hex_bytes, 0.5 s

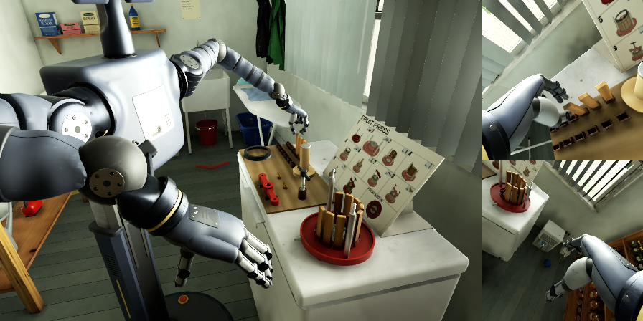R -45 341 301, 0 100 0, 99 0 16, 96, tips 15 -12 123, 21 106 124, 4 106 125, -13 107 122, -28 104 102. L 243 524 1275, 0 100 0, -98 0 -19, 22, tips 15 -28 124, 24 -65 126, 7 -65 125, -10 -40 66, -21 -39 59. Base. Camera 667, -2 46 89, 100 5 0

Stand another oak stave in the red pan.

8008008008008008000008008008008008008008008008008008008008008008007FF80291A80E7E8800FFF8027B780180185A803800846801800800800800800800800800800
